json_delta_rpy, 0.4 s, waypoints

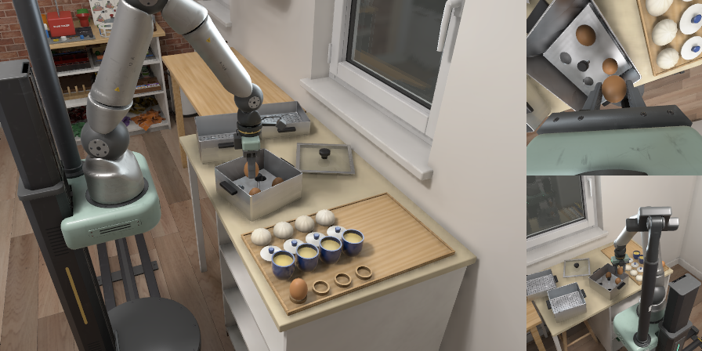R 412 -44 146, 0 -1 -100, -27 -96 0, 42. Base. Camera 52 -1066 837, 30 78 -55, 93 -37 -1

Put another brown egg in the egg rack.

{"arm": {"position": {"x": -11.0, "y": 90.7, "z": -12.3}, "rotation": {"roll": 0.5, "pitch": 0.0, "yaw": 1.0}, "grip": 0.34}}
